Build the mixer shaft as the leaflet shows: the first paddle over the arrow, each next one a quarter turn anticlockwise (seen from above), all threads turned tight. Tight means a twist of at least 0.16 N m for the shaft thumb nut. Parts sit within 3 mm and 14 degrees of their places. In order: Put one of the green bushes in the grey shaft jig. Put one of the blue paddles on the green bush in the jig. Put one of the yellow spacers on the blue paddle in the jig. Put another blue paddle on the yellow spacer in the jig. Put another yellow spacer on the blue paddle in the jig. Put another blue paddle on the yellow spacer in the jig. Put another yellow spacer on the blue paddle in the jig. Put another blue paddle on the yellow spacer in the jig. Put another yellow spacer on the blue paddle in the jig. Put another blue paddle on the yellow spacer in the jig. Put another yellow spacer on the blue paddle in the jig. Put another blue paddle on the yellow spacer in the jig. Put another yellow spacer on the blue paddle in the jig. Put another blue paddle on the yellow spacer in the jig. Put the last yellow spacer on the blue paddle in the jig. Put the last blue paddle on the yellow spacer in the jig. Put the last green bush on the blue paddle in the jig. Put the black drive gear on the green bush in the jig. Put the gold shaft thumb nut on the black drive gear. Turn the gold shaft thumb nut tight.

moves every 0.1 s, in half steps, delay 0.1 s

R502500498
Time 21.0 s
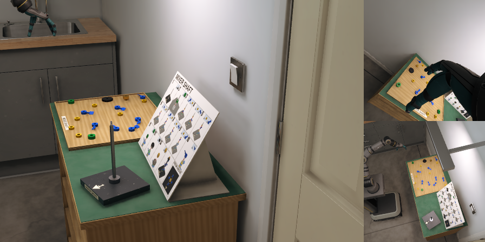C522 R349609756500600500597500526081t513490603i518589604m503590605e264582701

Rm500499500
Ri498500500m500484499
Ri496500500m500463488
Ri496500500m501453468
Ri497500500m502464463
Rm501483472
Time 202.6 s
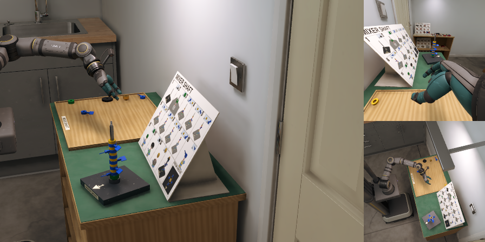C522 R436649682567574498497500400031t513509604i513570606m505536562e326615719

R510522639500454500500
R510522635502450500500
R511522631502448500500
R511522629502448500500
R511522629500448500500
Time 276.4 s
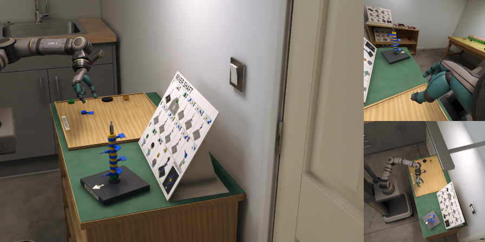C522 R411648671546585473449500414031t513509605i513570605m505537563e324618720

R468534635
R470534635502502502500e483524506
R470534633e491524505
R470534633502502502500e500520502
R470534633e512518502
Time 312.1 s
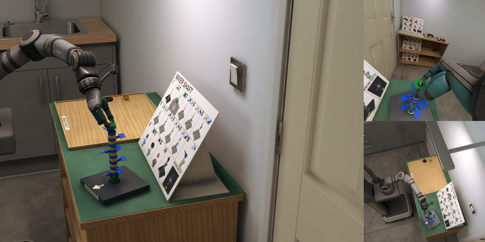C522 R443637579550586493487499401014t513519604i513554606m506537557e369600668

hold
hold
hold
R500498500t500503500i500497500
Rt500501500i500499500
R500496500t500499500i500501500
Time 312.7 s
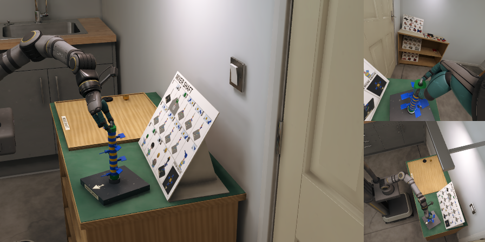C522 R443638579550587493487499401014t513519604i513554606m506537557e369600668

R500492500t500498500i500501500
R494482501500498500500t500497500i500502500
R481468503500496500500t500497500i500503500
R456462510500490500500t500492500i500511499m500500502
R434462521500484500500t500488500i500515499m500499503
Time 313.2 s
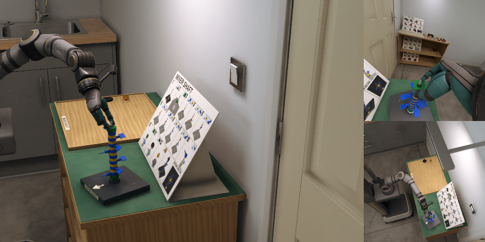C522 R442636579550586493488499401018t513516605i513556606m506537557e368599668

R424472545500478500500t500484500i500518500m500500504
R429486572500474500500t500484500i500517500e415430554
R447504599502472500500t500490500m499500502
R462518620502472500500t500497500
R474524632502472502500m500500501
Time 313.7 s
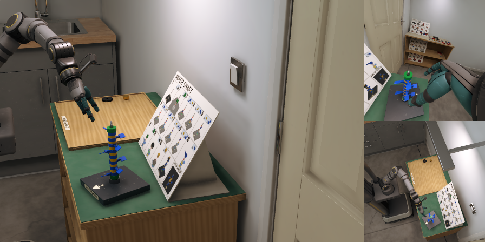C522 R430631590551586500502499400049t513496605i512580606m506536561e354585677

R479526638500472502500
R481528641500472502500
R481528641502472500500
R481526639502472500500
R483526639502470500500
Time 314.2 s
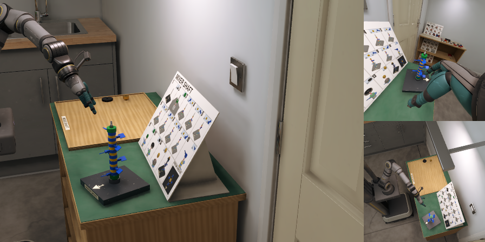C522 R425636617549586510521499402049t513497605i512581605m506536562e337580689

R483526639500470502500
R483526641500470502500
R481526639500472502500
R481526641502472500500
R483526639502472500500
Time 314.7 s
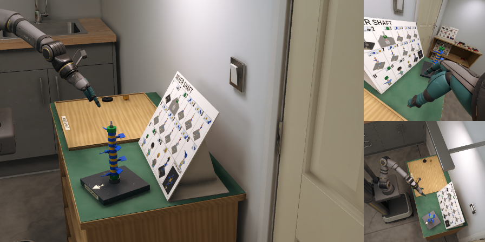C522 R421641646546587519541499409049t513497605i512581605m506536562e321581697

R483526639502472500500
R483526639502472500500
R483526639500470500500
R483526639500470500500
R483524639500470500500
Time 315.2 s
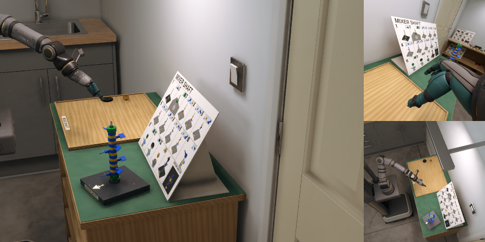C522 R417647674542586528557499418049t513497605i512581605m506536562e309585702

R483524639502472502500
R481526639502472502500
R483526639502472502500
R483526639500470500500e479528519
R483526641500470500500
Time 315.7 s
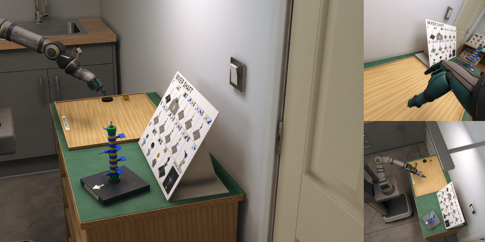C522 R414652703535587536572500431049t513497605i512581605m506536562e302590706

R483526641500470500500
R483526639502472500500
R483526639502472500500
R483526639502472500500
R483526639502470500500
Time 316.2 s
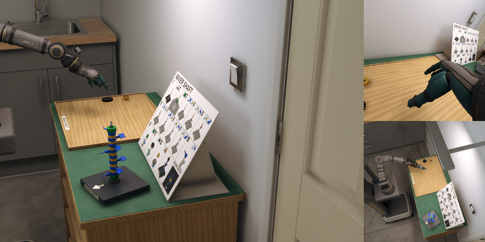C522 R410657731527587542585499447049t513497605i512581605m506536562e300596710

R483528639502470500500
R484530637500472500500
R489540628500474500500
R493552612500476500500
R502562581502482502500
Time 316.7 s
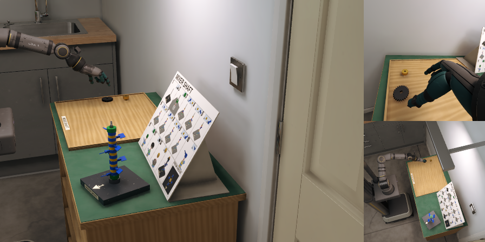C522 R406663760518587546593499464049t513497605i512581605m506536562e303604715

R507562550502488500500
R509546522e518528513
hold
hold
hold
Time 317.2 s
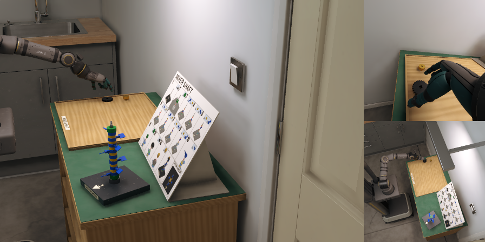C522 R407674771514587548596500472049t513497605i512581605m506536562e308610719

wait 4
R500498498
hold
hold
R511510494t500504500i500496500
R522522491
R528536490i500496500
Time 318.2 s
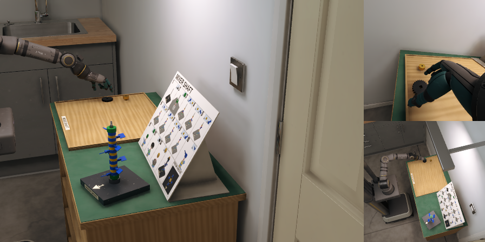C522 R407675771514587548596500472046t513499605i512579606m506536562e308611719

R526542490t500503500i500496500
R517544492t500503500i500496500
R511538494i500496500
R507526495t500503500i500496500
R502514498i500496500
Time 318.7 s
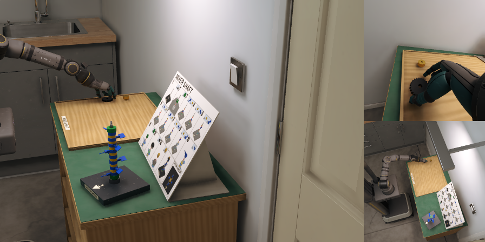C522 R411683769514587548596500472039t513503605i513573606m506536562e313613720

Rt500502500i500496500
Rt500502500i500496500
R500500498500500502500t500502500i500496500
Rt500503500i500495500
Ri500495500
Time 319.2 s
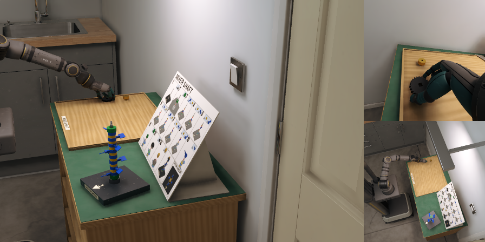C522 R411684769514587548596500472033t513506605i513567606m506536562e314614720

Rt499503500i500495500
Rt499501500i500498500
Rt500504500i501495499m500500498
Rm500500497
Rt500506500i500494499
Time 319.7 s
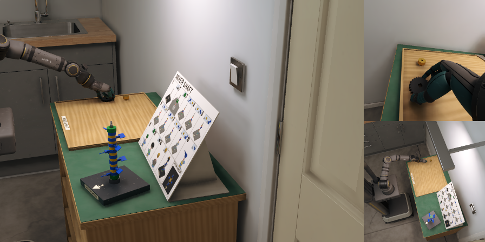C522 R411684769514587548596500472031t513507605i513565605m506537561e314614720

R502488498m500500497
R503466494500502500500t500505500m500500497
R503444480500506500500t501506500
R505434456500514500500
R507436428500524500500
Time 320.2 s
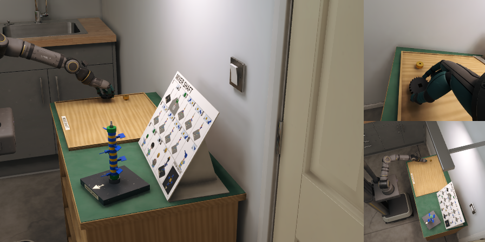C522 R411679768514587548596500471031t513507605i512564605m506537557e313612719

R511440401500534500500
R513444383500542500500e458492494
R515446373500544500500e460498494
R515446369500546500500
R514446369500546500500
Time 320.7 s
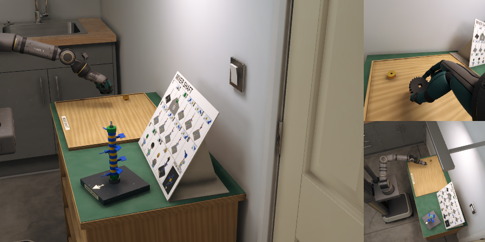C522 R414667747526587543586500449031t513507605i512564605m506537557e306607717

R514446369500546500500
R515446369498546500500
R515446369498546500500
R515446369498546500500
R515446369500546500500t499505500i501495500m500501499
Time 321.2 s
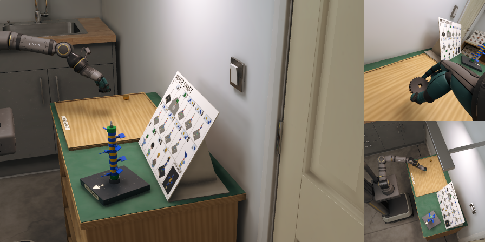C522 R417656721538587533565500424031t513507605i512564605m506537557e303607716

R515446369500546500500
R515446369500546500500e531506507
R515446369500546500500
R515448369500546500500
R515448369500544500500
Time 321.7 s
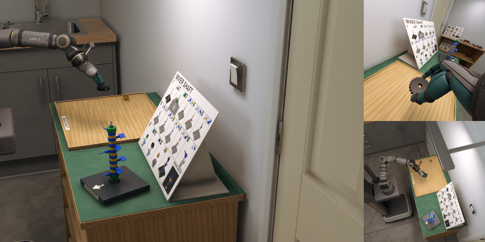C522 R420645694546586520539501408031t512507605i513564606m506538556e307607717

R517450369498542500500
R518454367498540500500
R518458367498538500500
R518462365500536500500t501505499
R516466363500532500500
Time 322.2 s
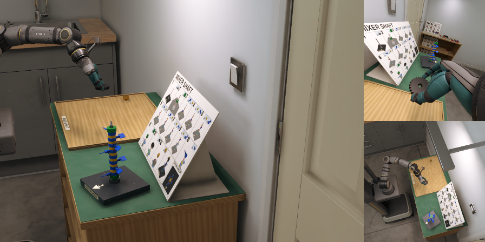C522 R423636667550586506511500401031t512507605i513564606m506538556e319605716

R518470363500528500500
R517476361500524500500
R519478361500522500500e583482458
R519484359500518500500
R519486359500516500500
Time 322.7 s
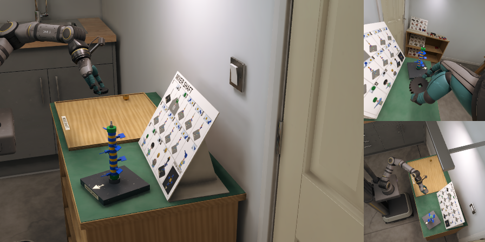C522 R427630640550587497492501400031t513507604i513564606m506538556e335601710

R517492357498514500500
R517492357498512500500
R517494357498510500500
R519496359500510498500
R519496359500508498500
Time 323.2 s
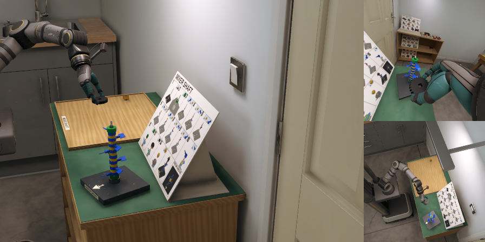C522 R430629611549587492483500401031t513507604i513564606m506538556e351596696

R519496361500508498500
R515496371500508500500
R512496391500508500500e546510420
R510498423t501505500
R506498456
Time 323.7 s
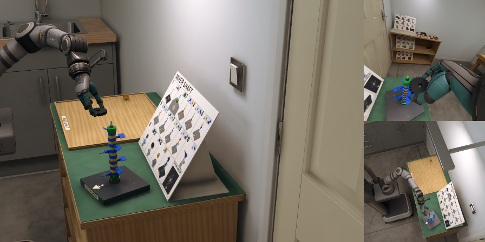C522 R433628585548587489477501403031t513507604i513564606m506538556e363595677

hold
hold
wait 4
R500500502
hold
hold
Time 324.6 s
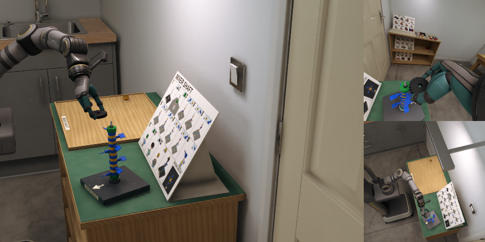C522 R434628582548587489477500403031t513507604i513564606m506538556e365596673

hold
hold
R519502495
R538506487500502500500
R553510484
R553514484
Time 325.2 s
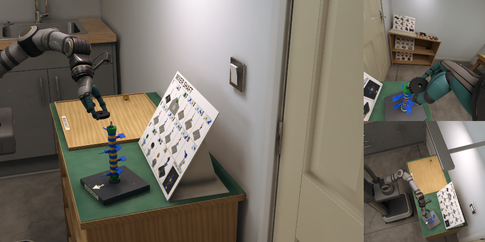C522 R437628581548587489476500403031t513507604i513564606m506538556e366597672

R538522489500502500500
R521528493
R509534497
R502532498
R500524500
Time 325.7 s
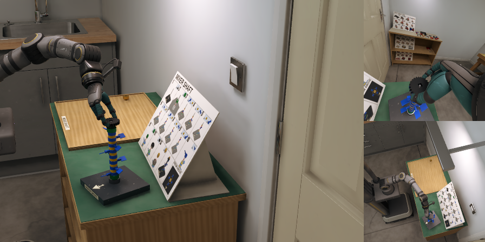C522 R443633579548587488475500403031t513507604i513564606m506538556e371602667

hold
hold
hold
hold
hold
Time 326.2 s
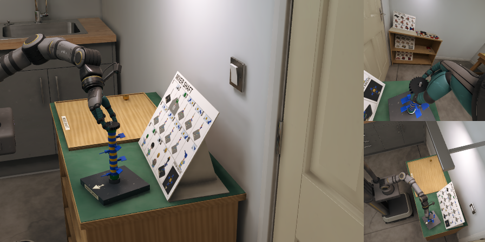C522 R443636579548587488475500403031t513507604i513564606m506538556e371603667

Ri500495499
Rt501503501i500499500m500499503
Rt500497501i502506501m499499518
Rt499488501i502518501m498519542
Rt499485499i506522499m499541545
Rt500489499i505517498m501551530
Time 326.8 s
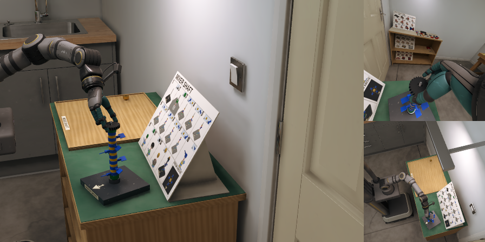C522 R443636579548587488475500403046t513500605i514577607m504542586e371603667

Rt500492498i505509498m501540512
Rt500496499m501533504
Rm501512499
R500498500m500503500
R500496500t500502501i500495501m500496500
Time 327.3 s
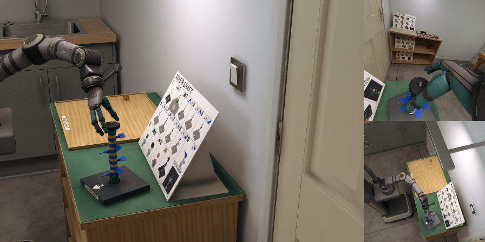C522 R443636579548587488475500403081t513490603i520589604m506591605e371603667

R494482501500498500500t500508501i500489501m500490500
R481466505500494502500t500512501i500486501m500488500
R457456516501482504500t500512501i500488500m500488500
R434458533501472506500i500496500m500488500
R429468558501464508500t500506499i500496500m500495500e427424554
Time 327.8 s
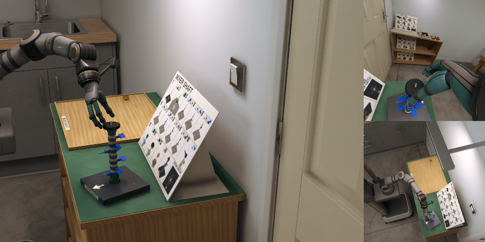C522 R440631580548587491480500402061t513502606i520574605m505577605e369600668

R439480584501458510500t500503498i500497500m500495500e418428561
R461494611500454512500t500497500i500498500e416442560
R479502628500454512500t500507500i500493500m500492499e416452558
R491508640500454512500t500501500i500501500m500499500e419464557
R495510645500454512500t500511499i500496500m500496499
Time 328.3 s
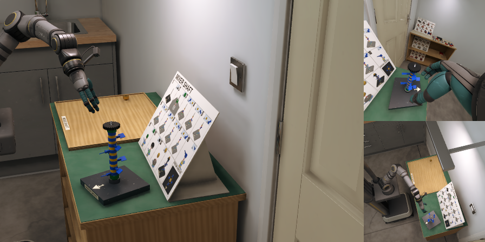C522 R430628600543590504510500400049t513507605i520569606m505568605e353586680

R498510647498454512500t500500499i500502500m500503501
R498510647498454512500
R498510647496454512500
R498510647496454512500m500501500
R498510647496452512500
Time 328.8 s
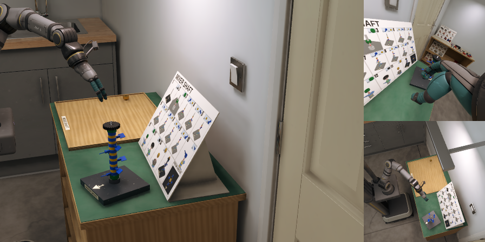C522 R429630630532594514541500409049t513508604i520570606m505570606e338581690

R498510649495452509500
R498510649495452509500
R498512649495454509500
R498516647495454509500
R498520647493454507500e469506516
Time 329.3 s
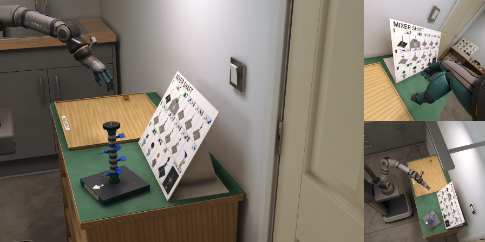C522 R428632660520596519568500427050t513508604i520570606m505570606e326580694

R498524647493452507500e475508517
R498528647493452507500e484510516
R498534647491452507500e492510515
R499538645491454505500
R499542645491454505500
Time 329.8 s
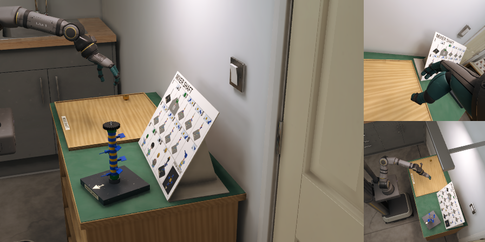C522 R427638690509598518588500453050t513508604i520570606m505570606e321582698

R499542645491454503500
R499542645491454503500
R497544643491454503500
R497544645491454503500
R497544643490452501500
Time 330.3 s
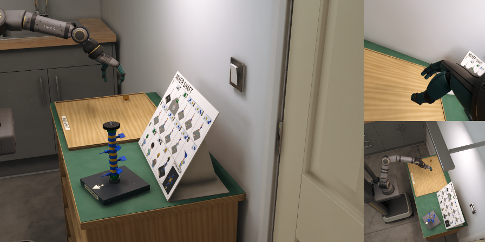C522 R427647719502599512599500483050t513508604i520570606m505570606e323585702

R497544645490452501500e528544532
R495544643490452499500e531552535
R495546643490454499500
R497548641492454499500
R500558635492458499500
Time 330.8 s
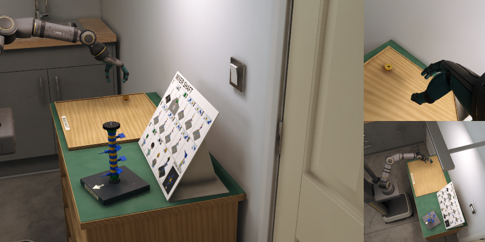C522 R426656749499600504599500516050t513508604i520570606m505570606e329595708

R504568624494462497500
R508574594496472497500
R511572560498480498500
R510550530
hold
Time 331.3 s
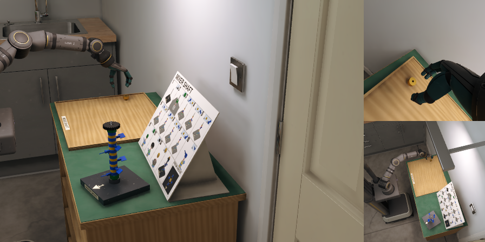C522 R427669769500600500593500537050t513508604i520570606m505570606e339610713

R504508503
hold
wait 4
R501498496
hold
R501498496
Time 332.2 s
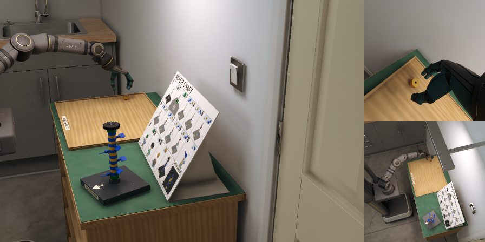C522 R427672770500600500593500538050t513508604i520570606m505570606e341612713

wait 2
R512510502t500506501i500495500m500495500
R521524507
R527540510t500505500m500495500
R525546508t500504500i500495500m500494500
R516546504500500500500t500504500i500494500m500494500
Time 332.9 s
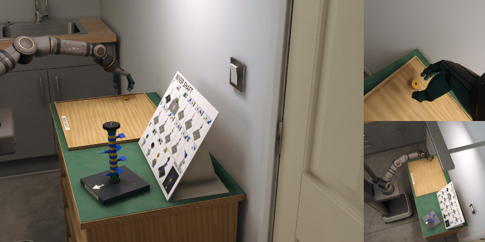C522 R430675771500600500593500538040t513513605i520566606m505566606e344616712

R510540501t500504500m500494500
R504528501t500504500i500494500m500494500
Rt500505500i500494500m500494500
Rt500505500i500494500m500494500
Rt500505500i500494500m500494500
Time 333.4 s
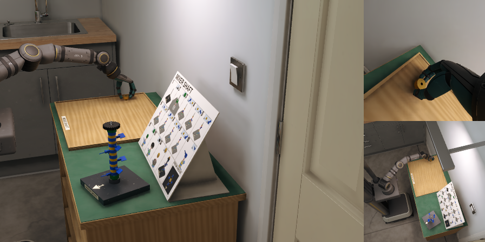C522 R432682772500600500593500538026t513518605i520557606m505557606e347622712

Rt500506500i500494500
Rt500501499m500500499
R500498498t500506498i500498499m500497498
R501492496t500510497i499497498m500495497
R501470494t501508499i499498499m500496499
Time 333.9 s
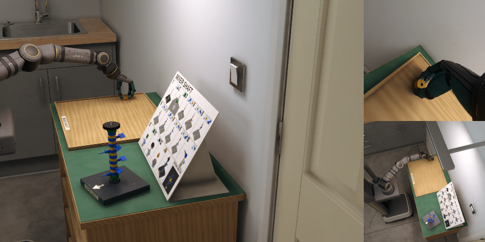C522 R432682772500600500593500538020t513520605i520552606m505554605e347622712

R502448486t501507499
R502432462500498500500
R500428433500496500500
R498430403500494500500e459394480
R495432382500494500500t500508498i500496499m500495498
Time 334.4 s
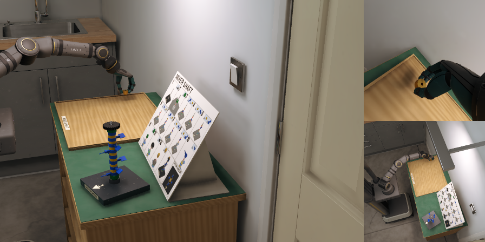C522 R432673767500600500592500539019t513521605i520553606m506554606e344613711

R495434370500494502500t500509498
R494436366500492502500
R496436364498492502500t501509498
R496436364498492500500
R496436364498492500500
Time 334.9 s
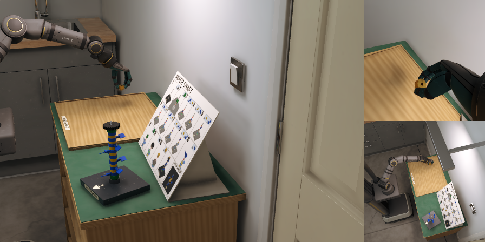C522 R431660743500600501590500543019t513522605i520553606m506553606e338591701

R496434364
R498434364500494502500e485442423
R498434364500492502500e483450425
R498436364500492502500
R498438364500492500500
